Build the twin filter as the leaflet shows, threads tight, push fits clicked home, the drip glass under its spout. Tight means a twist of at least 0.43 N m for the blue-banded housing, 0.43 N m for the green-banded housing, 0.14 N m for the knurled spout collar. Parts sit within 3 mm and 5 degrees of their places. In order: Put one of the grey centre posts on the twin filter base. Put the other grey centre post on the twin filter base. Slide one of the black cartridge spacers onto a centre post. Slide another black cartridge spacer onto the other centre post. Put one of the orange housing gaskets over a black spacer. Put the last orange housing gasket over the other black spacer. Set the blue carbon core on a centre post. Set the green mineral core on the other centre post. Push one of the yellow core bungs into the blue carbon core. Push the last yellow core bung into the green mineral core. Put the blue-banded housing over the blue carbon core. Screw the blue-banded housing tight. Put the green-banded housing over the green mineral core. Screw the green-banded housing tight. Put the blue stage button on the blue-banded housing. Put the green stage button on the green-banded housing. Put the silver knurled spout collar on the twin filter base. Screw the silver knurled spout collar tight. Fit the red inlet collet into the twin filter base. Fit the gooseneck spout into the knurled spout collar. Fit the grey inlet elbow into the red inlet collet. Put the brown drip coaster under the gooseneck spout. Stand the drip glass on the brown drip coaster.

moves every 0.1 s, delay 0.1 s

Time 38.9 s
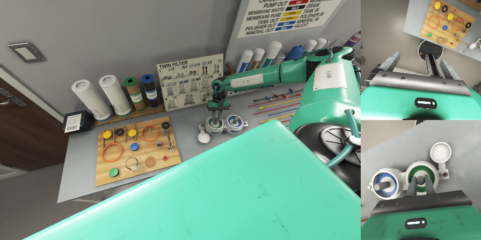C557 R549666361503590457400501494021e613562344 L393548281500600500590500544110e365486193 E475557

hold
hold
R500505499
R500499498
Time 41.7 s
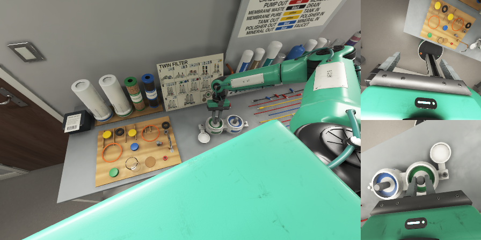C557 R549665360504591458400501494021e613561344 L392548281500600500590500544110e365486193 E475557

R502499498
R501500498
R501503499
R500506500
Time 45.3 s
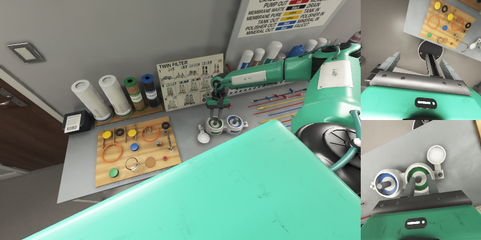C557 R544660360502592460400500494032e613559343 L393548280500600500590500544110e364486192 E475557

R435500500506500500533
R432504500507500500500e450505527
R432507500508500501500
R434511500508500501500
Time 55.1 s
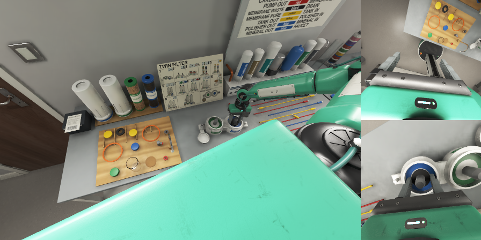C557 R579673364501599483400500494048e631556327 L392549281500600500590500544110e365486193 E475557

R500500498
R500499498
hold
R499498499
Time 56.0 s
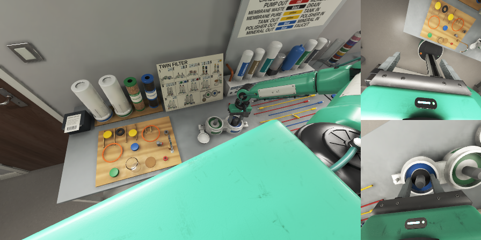C557 R579672363501599483400500494058e631556325 L393548280500600500590500544110e364486192 E475557

R500499498
R500496498
R500489499
R494479499
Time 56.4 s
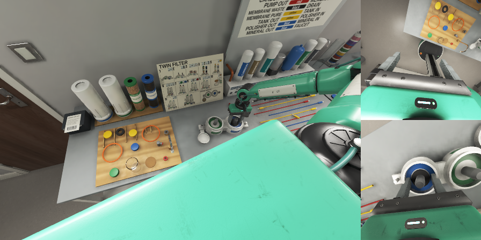C557 R579671363501599483400500494055e632556325 L393548280500600500590500544110e365486192 E475557

R485470498
R469468498500503500500
R452471497500507500500
R439477497500512500500e478497528
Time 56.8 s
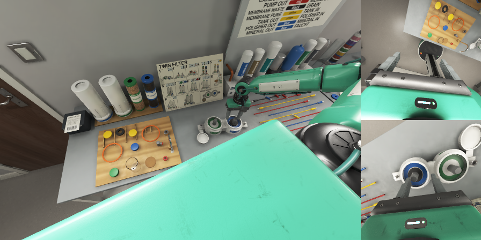C557 R570660363500599483400500497055e633554324 L393548280500600500590500544110e364486192 E475557

R435484497500515500500
R435490497500518500510
R434495496500519500500
R435500496500520500500
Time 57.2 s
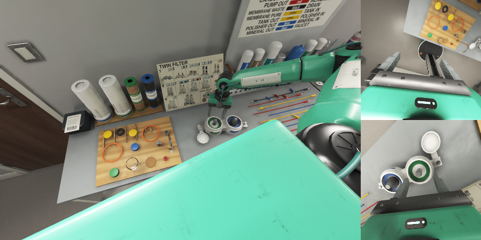C557 R546654362497599483401500516065e622554336 L393548281500600500590500544110e365486192 E475557

R435504496500521500500e454508534
R435507497501522501500e450507532
R435510497501522501500
R436512496501522501500
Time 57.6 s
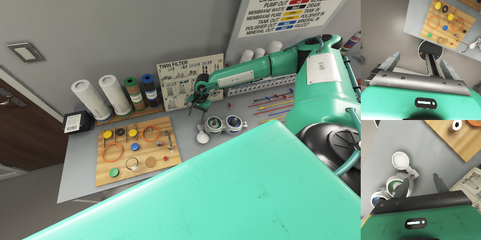C557 R515656360492599485413500548065e603557350 L393549280500600500590500544110e365486192 E475557

R436513495500522500500
R437512495501522500500
R437511495501522501500e444515514
R437511495501522501500
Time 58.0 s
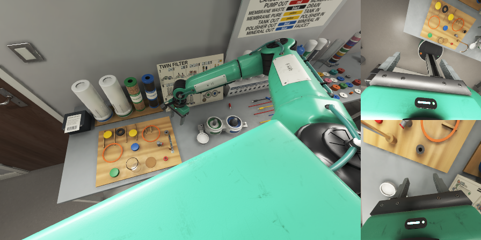C557 R488662358488599488432501573065e581564359 L393549280500600500590500544110e365486191 E475557

R436509495501521501500
R436508494501520501500
R437507494501519500500
R437506494500518500500e440513495
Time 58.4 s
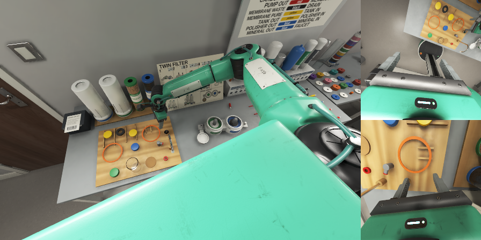C557 R461666356485599492457500590065e558570362 L393548280500600500590500544110e365486191 E475557

R436505493500517501500e439512491
R436504494501512501500
R437504493501506501500
R440504493
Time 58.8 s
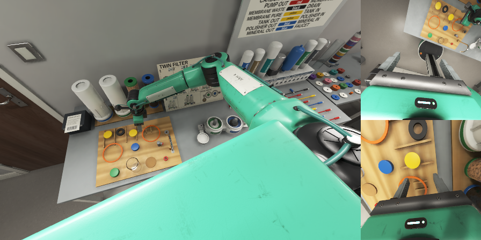C557 R434669353484599495476501597065e532576358 L393549280500600500590500544110e365486191 E475557

R443503494
R451502494
R464502495
R476502498
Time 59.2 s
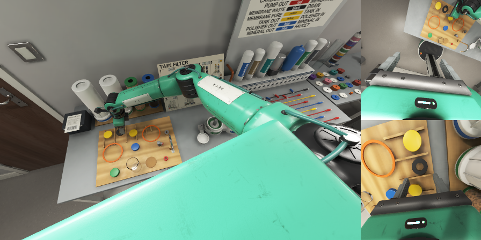C557 R411670350483599495477501597065e510581349 L393549280500600500590500544110e366486191 E475557

R487505499
R495506499
R500506500500500500500
R501503501
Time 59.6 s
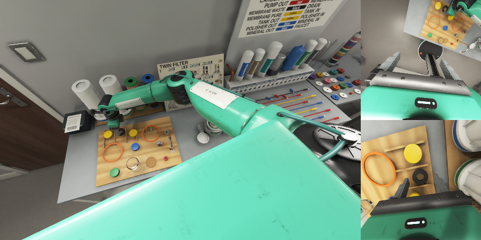C557 R405672349483598496477500597065e502583343 L393549280500600500590500544110e366486192 E475557

R502501500
hold
R502499499
hold
hold
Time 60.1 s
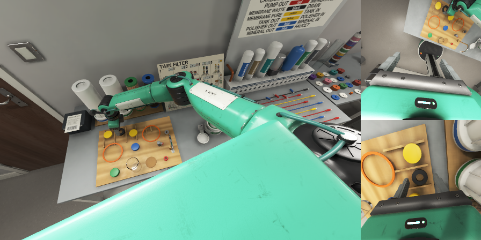C557 R405673350483599496477500597065e501584343 L393549280500600500590500544110e366486192 E475557

hold
R503499500
hold
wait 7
R503500497
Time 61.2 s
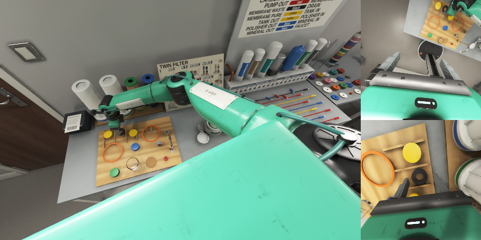C557 R406673350483599496477500597065e502584343 L393549280500600500590500544110e366486192 E475557

R504503495
R503509496
R502513498
R501512499
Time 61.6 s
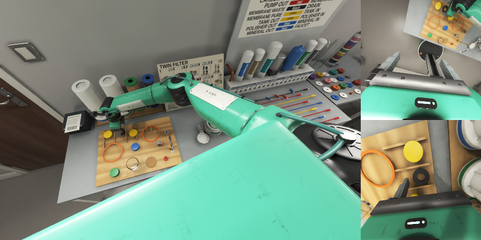C557 R406676349483599496477500597065e502585343 L393549280500600500590500544110e365486192 E475557

R501508499
R501504499
R502501499500500500460
R502499499500500500460
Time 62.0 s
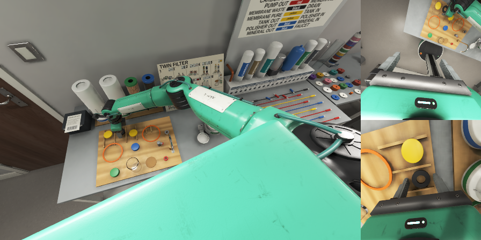C557 R406680348483599496477500597065e501587341 L393549280500600500590500544110e366486192 E475557

R501499499500500500460
R501499500501500500490
R501497500500500500490
R502491500500500500490
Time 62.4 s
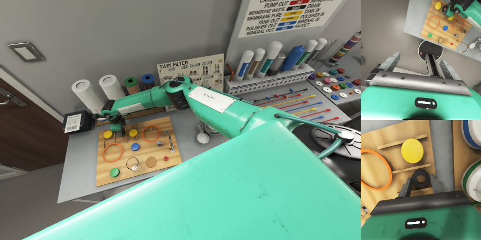C557 R406680348484599496477500597049e501587341 L393549280500600500590500544110e366486192 E475557

R504484500
R515479500
R529477502
R548480504
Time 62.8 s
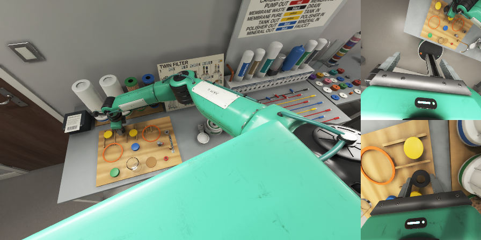C557 R410673349484599496477500597049e505584345 L393549280500600500590500544110e366486192 E475557

R561484505
R569489505
R570491504500500500500e562483522
R570492504
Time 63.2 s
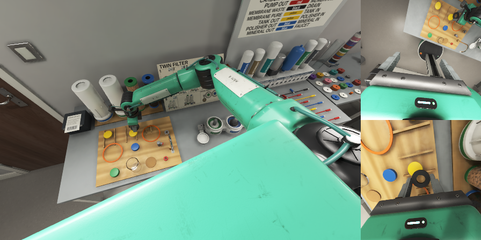C557 R435668351483599496477500597049e527577357 L393549280500600500590500544110e365486191 E475557

R569493505
R569494505
R570495505
R571494505
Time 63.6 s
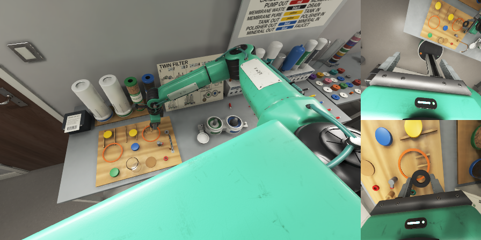C557 R459665353483599497477499597049e553570362 L393548280500600500590500544110e365486191 E475557

R569493505e562486493
R569493505e563485488
R569494504e560485484
R569494504
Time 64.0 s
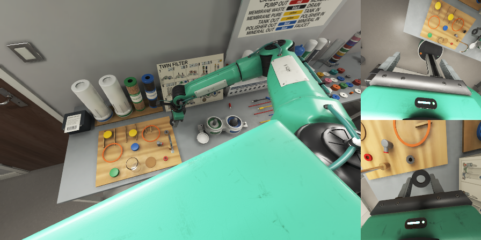C557 R491662356483598497477499597049e581565359 L393549280500600500590500544110e365487191 E475557

R568493504
R568492504499500500500
R567492504
R565491503e550487463
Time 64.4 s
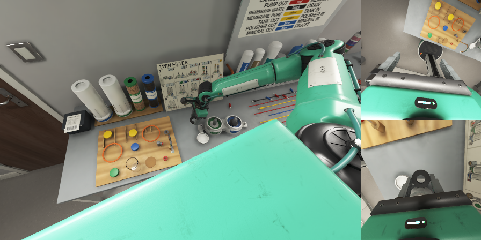C557 R520659358483598496477500597049e607560348 L393548280500600500590500544110e365486191 E475557

R562491503e545487462
R550493502
R537495502
R525497501
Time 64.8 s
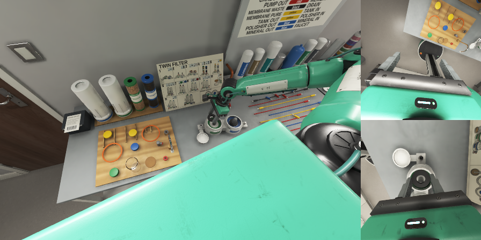C557 R543656360483598496477500597049e626555332 L393548280500600500590500544110e364486192 E475557

R517499500
R508503500
R503506499
R500506499
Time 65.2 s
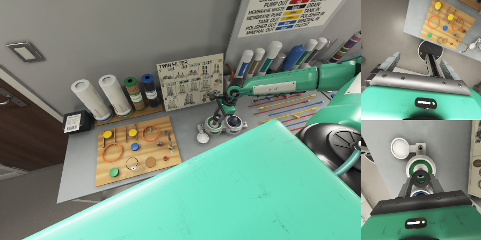C557 R550657361483598496477500597049e631554326 L393548281500600500590500544110e365486192 E475557

R500503499
hold
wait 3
R499499499
R498500499
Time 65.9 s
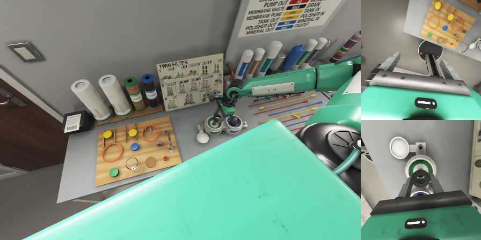C557 R550658361483598496477500597049e630555327 L393548280500600500590500544110e365486192 E475557

hold
hold
hold
hold
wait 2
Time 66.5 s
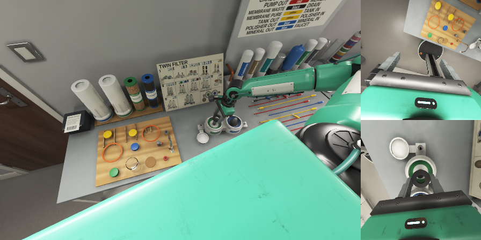C557 R549659361483598496477500597049e630555327 L393548280500600500590500544110e365486192 E475557

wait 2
R497500497
R494502496
R495503497
R498505498
R500509499
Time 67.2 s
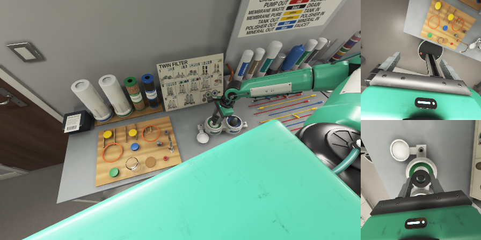C557 R548660360483599496477500597049e629555329 L393548280500600500590500544110e365486192 E475557

R501514499
R501517499
R500519498
R500522498
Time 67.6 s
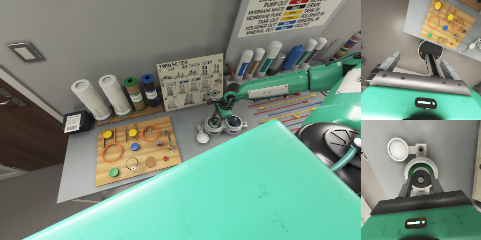C557 R548664361483599496477500597049e627557331 L393548280500600500590500544110e365486192 E475557

R500522499e489505511
R499519499
R499516498
R499513498
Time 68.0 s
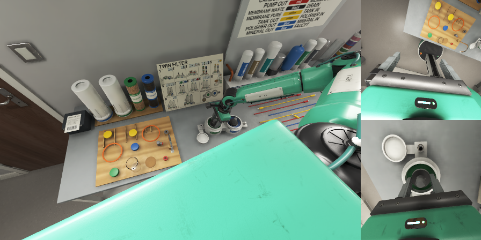C557 R548671361483599496477500597049e624559334 L393548281500600500590500544110e365486192 E475557

R499512498
hold
hold
R499508498
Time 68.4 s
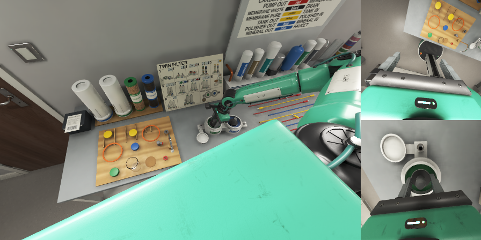C557 R548673361483599497477499597049e624559335 L392549281500600500590500544110e364486193 E475557

R500504498
R500502498
R500500498
hold
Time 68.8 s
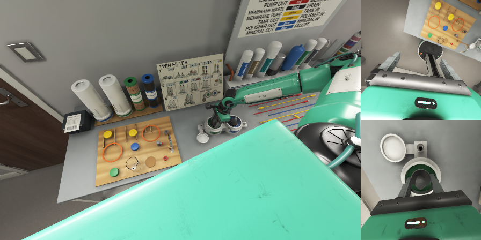C557 R548672360483599497477499597049e624559334 L392548281500600500590500544110e365486192 E475557

hold
R499500499499500500510
R499500499499500500507
hold
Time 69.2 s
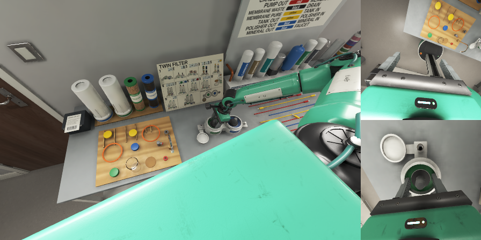C557 R548672360483599496477500597056e624559334 L393548280500600500590500544110e365486192 E475557

hold
R500496498
R500490498
R496485498501502500500
R488486497501506499500
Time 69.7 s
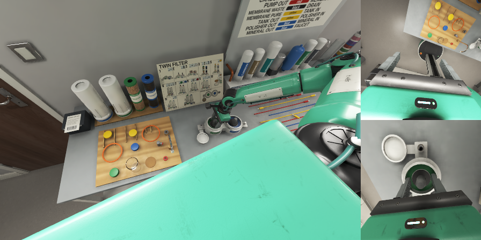C557 R548671360483598496477500597056e625558333 L393548280500600500590500544110e365486192 E475557

R474490494500513499500
R457494492501522498500
R445496490501530498500e463512531
R438497488501535498500e454514535
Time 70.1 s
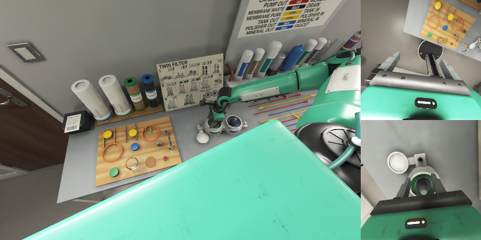C557 R537667358484599499495500600056e620559337 L393548280500600500590500544110e364486192 E475557

R437497487500537497540
R437498486500538497540
R437498486500536498540
R437498486500532499531e436521523
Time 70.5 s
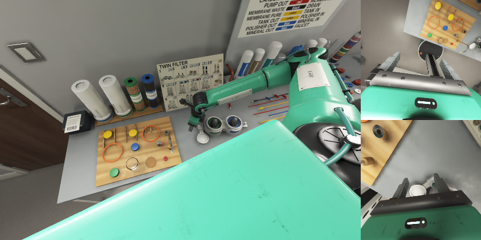C557 R511666353491599506546499589079e600567351 L393549280500600500590500544110e365486192 E475557

R436499485500524499500
R436500485
R438502484500503500500
R441503484e439513504
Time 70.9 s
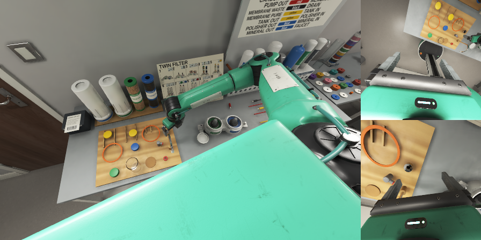C557 R484666346495600508572498569110e573576359 L393548280500600500590500544110e365486192 E475557

R449503486e447509501
R461501490
R475503494
R485505497
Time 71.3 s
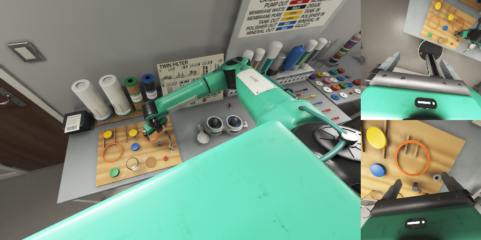C557 R464667341495600508573498569110e551581359 L393548280500600500590500544110e365486191 E475557

R492506500
R497505501
R500503501
R501501500
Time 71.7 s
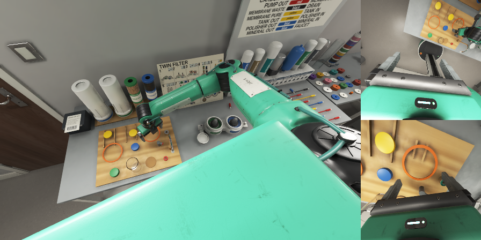C557 R458669340495600508573498569110e546583358 L393548280500600500590500544110e365486191 E475557

R501500500
hold
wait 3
R503500500
hold
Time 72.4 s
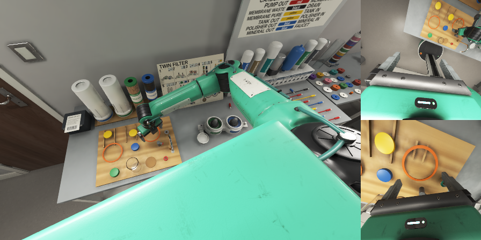C557 R457670341495600508573498569110e546583358 L393548280500600500590500544110e365486191 E475557

hold
hold
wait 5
R500504501
R499510503499500500500
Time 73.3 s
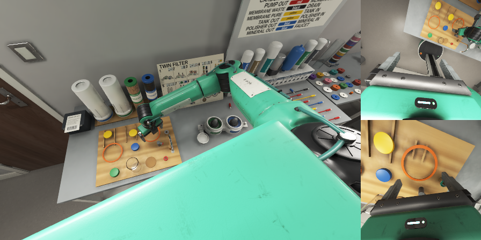C557 R458670341495600508573498569110e546583358 L393548280500600500590500544110e365486191 E475557

R500517502
R502520500498500500500
R501517500
R499510502
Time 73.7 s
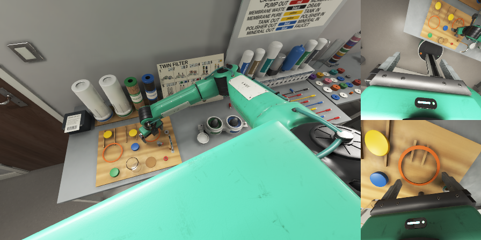C557 R458678342495600505573500569110e545586357 L393548280500600500590500544110e365486191 E475557

R495504505
R494501507
R496499505
R499499502500500501492
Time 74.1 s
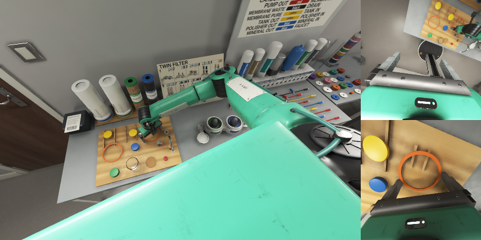C557 R455680344495600505573500569110e544588356 L393548280500600500590500544110e365486192 E475557

hold
hold
hold
R501498500501500500492
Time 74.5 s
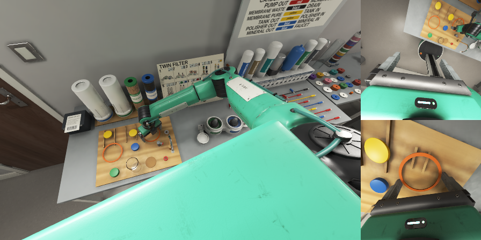C557 R455680344494600505573501569108e544588356 L393548280500600500590500544110e365486191 E475557

R501492500
R503484500
R515475502e514482508
R529470505
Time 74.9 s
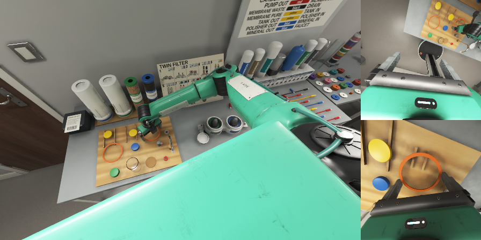C557 R456675344494600506573500569108e544587357 L393549280500600500590500544110e365486191 E475557

R547470508499500500500
R559475509
R565479510499500499500
R565483510499500498500
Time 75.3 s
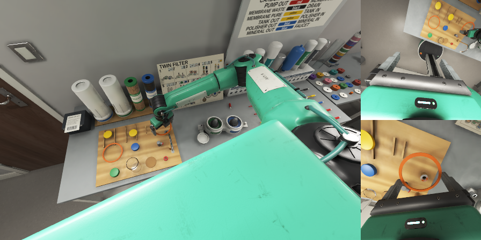C557 R476664348494600506573500569108e563577360 L393549280500600500590500544110e365486191 E475557

R566486510498500498500e560479490
R566487509e561478485
R566488508498500498500e560480480
R567489507e558482475
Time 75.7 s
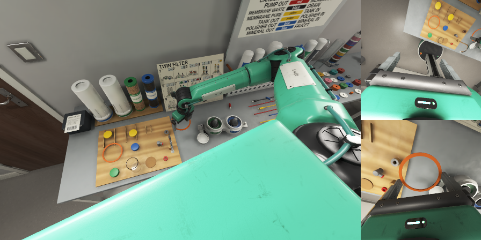C557 R503658353496600504572500569108e589569355 L393549280500600500590500544110e365486191 E475557

R568491507498500498500e557484470
R568493506e554483466
R568495505499500498500
R567497504499500498500
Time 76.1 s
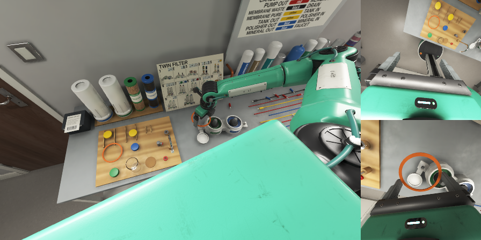C557 R531655356498600502572500569108e613561343 L393548280500600500590500544110e365486192 E475557

R567502503498501498500
R567506503
R565511504499500499500
R559514503
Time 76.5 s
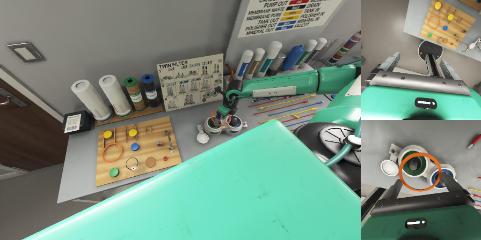C557 R559657359500600500573500568108e632557325 L393549280500600500590500544110e364486192 E475557

R546515502
R533513502
R521510501
R513508500
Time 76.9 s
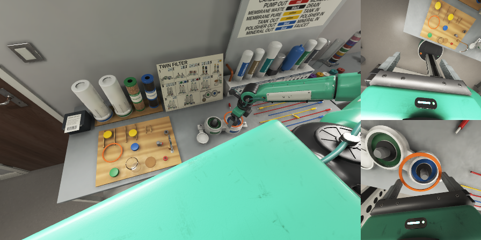C557 R577663360500600499573500569108e639554315 L393548281500600500590500544110e364486192 E475557

R506508499
R502507499
R500505499
R500503499
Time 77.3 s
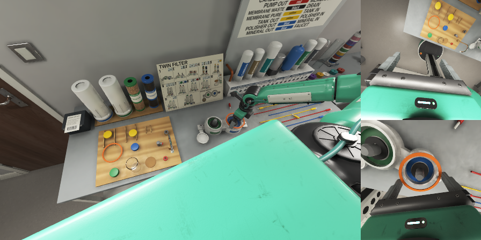C557 R580667360500600499573500569108e639554315 L393549281500600500590500544110e364486192 E475557

hold
hold
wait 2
R499499499
R498498498
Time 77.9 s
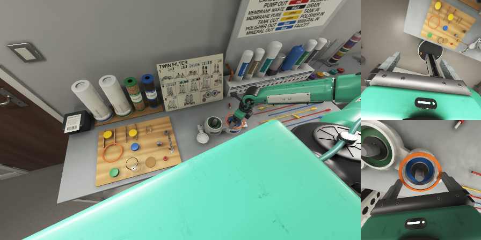C557 R580667360500600500573500569108e639555315 L393549281500600500590500544110e364486192 E475557

hold
hold
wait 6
R499501500
R499503501
